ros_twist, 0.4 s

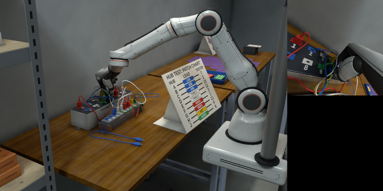R 745 72 987, 5 -31 -95, 94 -32 16, 0, tips 14 54 175, 24 76 177, 9 64 89, -14 61 80, -31 59 72. Base. Camera -199 1270 1560, 49 -80 -36, -85 -52 1

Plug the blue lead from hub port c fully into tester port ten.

twist: {linear: {x: 0.003, y: -0.001, z: 0.027}, angular: {x: 0.00, y: 0.00, z: 0.00}}
gripper: {position: 0.000}
thumb: {thumb_x: -0.004, thumb_y: -0.030, thumb_z: 0.016}
index: {index_x: -0.007, index_y: 0.028, index_z: 0.020}
middle: {middle_x: 0.000, middle_y: 0.000, middle_z: 0.000}
ring: {ring_x: 0.000, ring_y: 0.000, ring_z: 0.000}
little: {little_x: -0.002, little_y: 0.002, little_z: 0.000}
cmd_vel: {linear: {x: 0.000, y: 0.000}, angular: {z: 0.000}}
